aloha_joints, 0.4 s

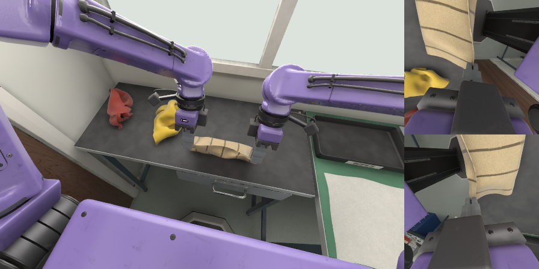R joints 127 34 58 116 -16 -94 2, 342 -96 918, -38 1 -93, 93 -1 -38, 3. L joints 153 14 34 117 7 -80 -28, 338 102 932, -38 1 -93, -93 1 38, 2. Torso joints 657. Base. Head 12 58. Camera 118 14 1358, 52 11 -85, 21 -98 0
[2.664, 0.247, 0.595, 2.040, 0.115, -1.399, -0.481, 0.02, 2.222, 0.588, 1.014, 2.026, -0.277, -1.638, 0.042, 0.03, 0.657, 0.000, 0.000, 0.000, 0.211, 1.013]

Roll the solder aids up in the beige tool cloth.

[2.687, 0.250, 0.594, 2.099, 0.066, -1.316, -0.488, 0.00, 2.228, 0.599, 1.010, 2.075, -0.340, -1.585, 0.055, 0.06, 0.657, 0.000, 0.000, 0.000, 0.210, 1.013]
